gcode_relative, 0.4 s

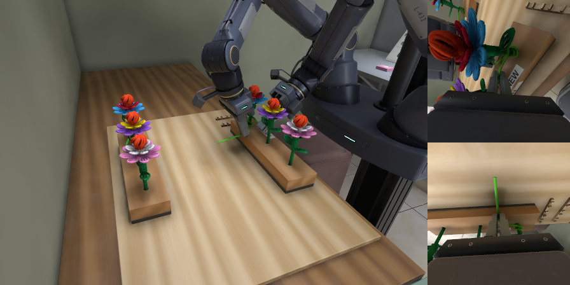R 459 -55 72, -36 -1 -93, 3 -100 0, 5. L 402 -50 78, 75 9 -66, -61 -29 -74, 5. Base. Camera 780 518 432, -32 -79 -53, -93 36 2

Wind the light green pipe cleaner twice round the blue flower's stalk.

T1 G91 G1 X-0.4 Y0.9 Z-0.8 A-0.1 B0.1 C0.0 S0.2
T2 G91 G1 X-0.1 Y0.4 Z0.3 A0.0 B0.0 C0.0 S0.0
